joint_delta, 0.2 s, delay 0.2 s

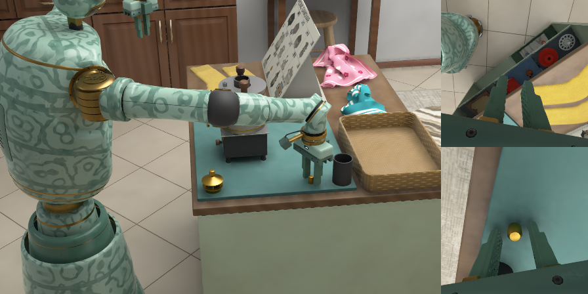R joints 106 43 -116 58 130 -82 26, 628 -403 31, 1 2 -100, -17 99 2, 34. L joints 118 73 -79 123 161 -139 35, 402 330 257, -1 0 -100, 95 32 -1, 19. Torso joints 215. Base. Camera -177 -1683 1024, 33 79 -51, 91 -41 -4

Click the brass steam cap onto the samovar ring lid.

R498500501501498503500466
